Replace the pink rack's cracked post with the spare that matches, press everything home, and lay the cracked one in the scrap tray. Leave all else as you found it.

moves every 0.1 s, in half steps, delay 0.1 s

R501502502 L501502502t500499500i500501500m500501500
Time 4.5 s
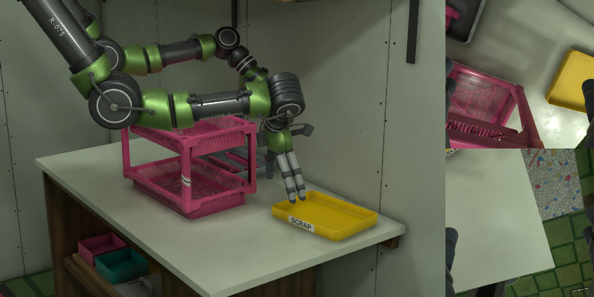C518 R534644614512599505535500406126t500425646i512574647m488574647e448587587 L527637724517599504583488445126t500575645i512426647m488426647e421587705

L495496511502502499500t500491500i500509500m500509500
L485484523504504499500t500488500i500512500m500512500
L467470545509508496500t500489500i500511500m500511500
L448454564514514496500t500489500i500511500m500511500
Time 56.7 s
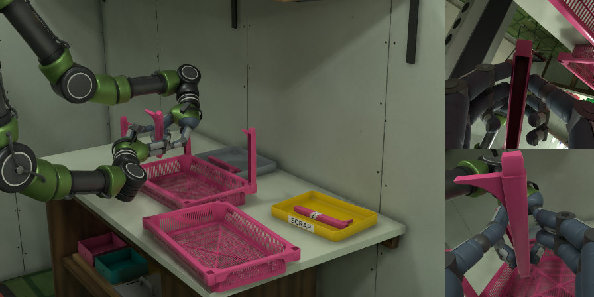C518 R456637691550486586584530456029t500476645i512522646m488522647e392617576 L458648703446551433584534457013t500515646i512485647m488485646e401604702

Rt500504500i500495500m500495500
Rt500504500i500495500m500495500
Rt500504500m500495500
Rt500504500i500495500m500495500
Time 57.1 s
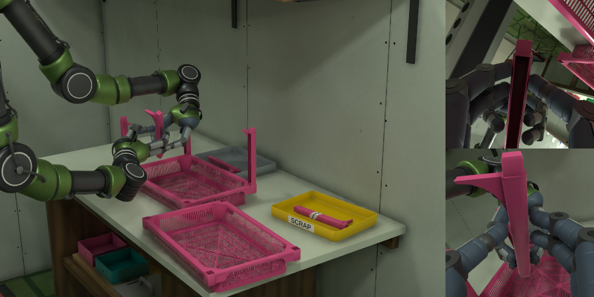C518 R456637691550486586584530456018t500481645i512517646m488516647e392617576 L458648703446551433584534457013t500515646i512485647m488485646e401604702

Rt500504500i500495500m500499499
Rt500499500i500498500m500500499
Rt500505498i500496498m500494498
Rt500511495i500492496m500489496
Rt500516493i500489495m500486495
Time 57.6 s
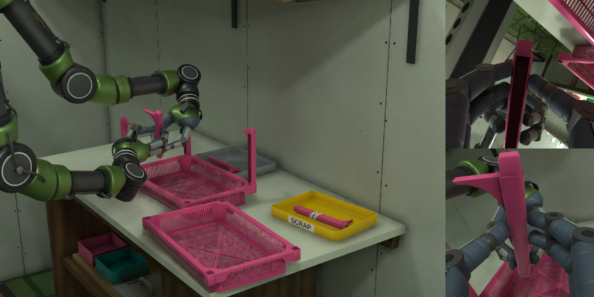C518 R456637691550486586584530456014t500483645i512514646m488514646e392617576 L458648703446551433584534457013t500515646i512485647m488485646e401604702

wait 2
Lt500495498i500505498m500504499
Lt500501500i500501500m500501500
Lt500502500i500499500m500499500
Lt500503500i500497500m500497500
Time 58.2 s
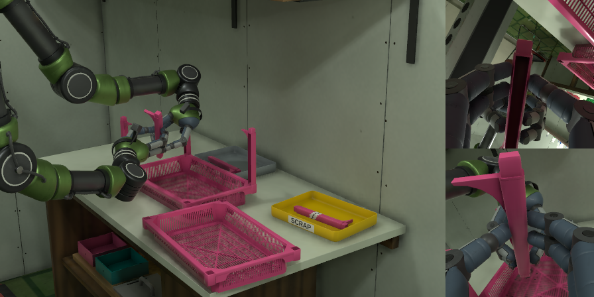C518 R456637691550486586584530456013t500484644i512514646m488514646e392617576 L458648703446551433584534457016t500517646i512485647m488484647e401604702

Lt500503500i500496500m500496500
Lt500507500i500492500m500492500
Lm500494500
Lt500505500
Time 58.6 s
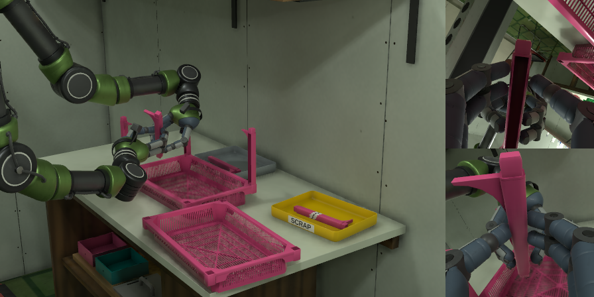C518 R456637691550486586584530456013t500484644i512514646m488514646e392617576 L458648703446551433584534457028t500523646i512478647m488477647e401604702

hold
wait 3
L507496510
L518484524
R500502494496502501500 L517482528504502495500
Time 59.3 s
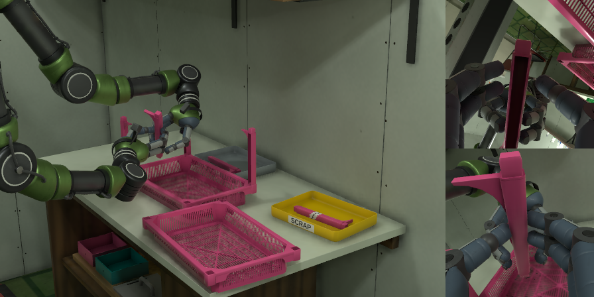C518 R456637691550486586584530456013t500484644i512514646m488514646e392617576 L459648704446551433584534457032t500525646i512476647m488476647e402603703

R500504479492506500500 L505488518512508487500
R500508456485512502500 L485504500521514479500
R501510432477518502500 L464518479526520474500
R505514416470524502500 L452526465529522471500
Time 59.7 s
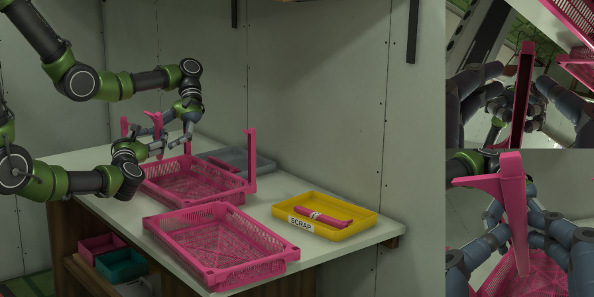C518 R457638686554492584582528450013t500484644i512514646m488514646e387617570 L458647705447561441584530455032t500525646i512476647m488476647e399605701

R514514413466528501500 L445532459532522469500
R526514424464530502500 L444534457532522469500
R538516438464530502500 L443534459532522469500
R550516454462532502500 L443534459532522469500
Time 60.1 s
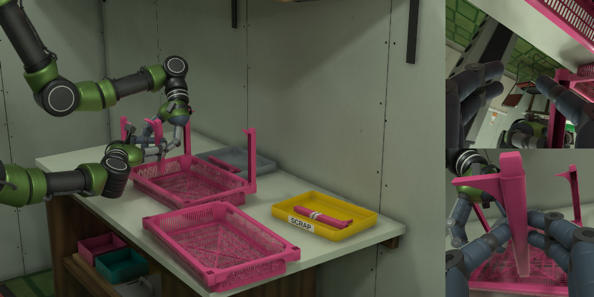C518 R459640674564506576574519436013t500484644i512514646m488514646e378617561 L450652699452577457583524450032t500525646i512476647m488476647e385613690

R561516467462532502500 L443534459532522469500
R568518480464530502500 L444536457532522469500
R567526490470526502500 L442538456532522469500
R555534497477520502500 L443536459529520471500
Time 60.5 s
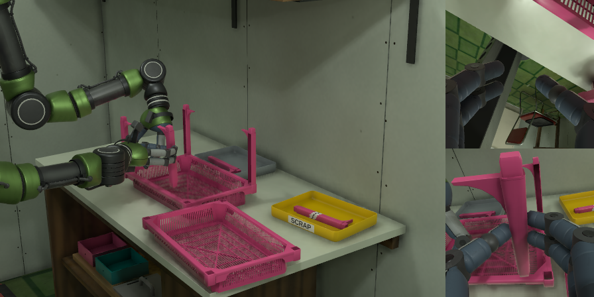C518 R468643668576520562563505422012t500484644i512514646m488514646e378617561 L442658693463590478581520444032t500525646i512476647m488476647e368617680

R536540498 L448534462527518472500
R517536499 L457526469523516477500
R506524500 L469520479518512482500
L480512488512508489500
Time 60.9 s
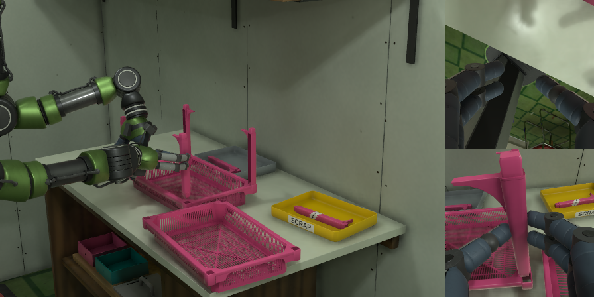C518 R474649667580525555557499418012t500484644i512514646m488514646e380617563 L434663687475597495577517439032t500525646i512476647m488476647e352617674

L491508495
hold
hold
hold
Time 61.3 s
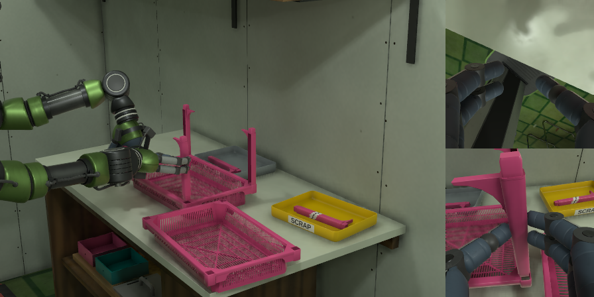C518 R474649667580525555557499418012t500484644i512514646m488514646e380617563 L432664686479598499577516438032t500525646i512476647m488476647e349616673

R501504502500504500500
R503506503498506501500
R503508503498508501500
R503506503498506501500
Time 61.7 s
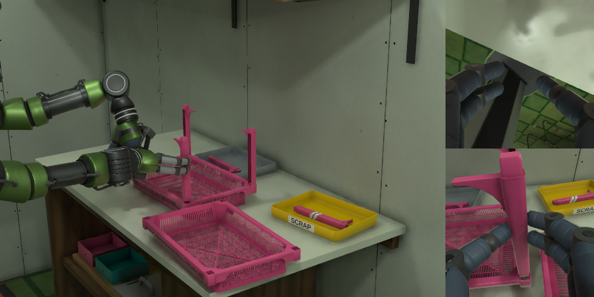C518 R474650667581526553555498416012t500484644i512514646m488514646e380617563 L432664686479598499577516438032t500525646i512476647m488476647e349616673

R503506503
R501504502500502500500
R501502502500502500500t500513495i500489495
hold
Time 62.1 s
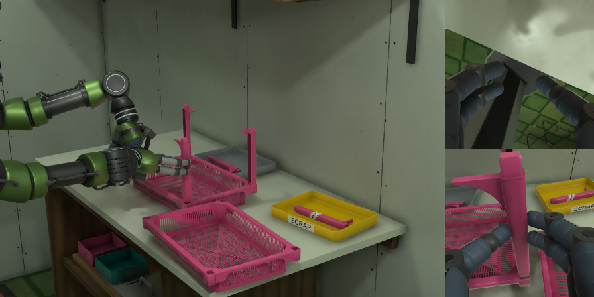C518 R475650667582526551553498415012t500484644i512514646m488514646e380617563 L432664686479598499577516438032t500525646i512476647m488476647e349616673

hold
hold
R501506502
R503508505
R503512505
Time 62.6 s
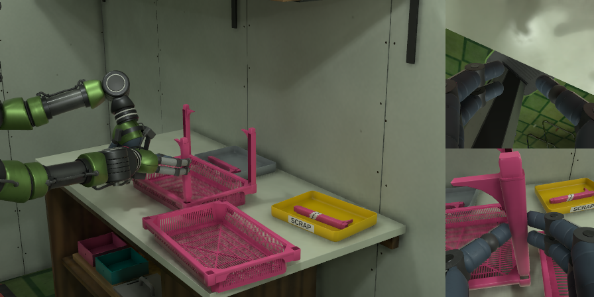C518 R474651667582526551553498415012t500484644i512514646m488514646e380617564 L432664686479598499577516438032t500525646i512476647m488476647e349616673

R503512505
R501510502
hold
hold
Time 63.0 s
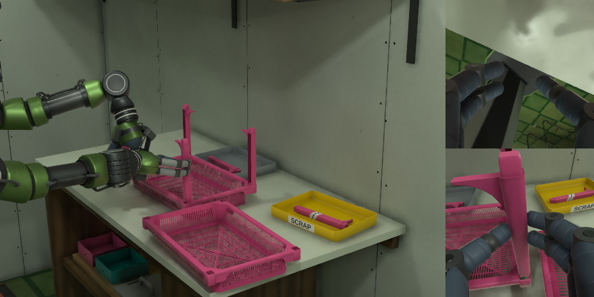C518 R475651667582526551553498415012t500484644i512514646m488514646e381617564 L432664686479598499577516438032t500525646i512476647m488476647e349616673

hold
R501502502
R501496502
R501494502
hold
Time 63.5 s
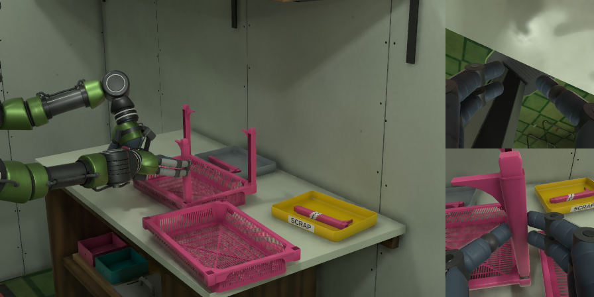C518 R475651667582526551553498415012t500484644i512514646m488514646e381617564 L432664686479598499577516438032t500525646i512476647m488476647e349616673

hold
hold
hold
hold
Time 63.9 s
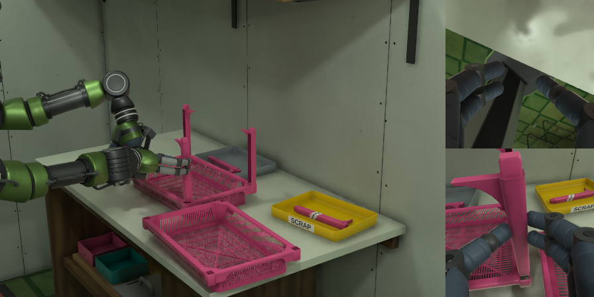C518 R475650667582526551553498415012t500484644i512514646m488514646e381617564 L432664686479598499577516438032t500525646i512476647m488476647e349616673

hold
R499502502
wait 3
R501504502
R501508502
R501512502
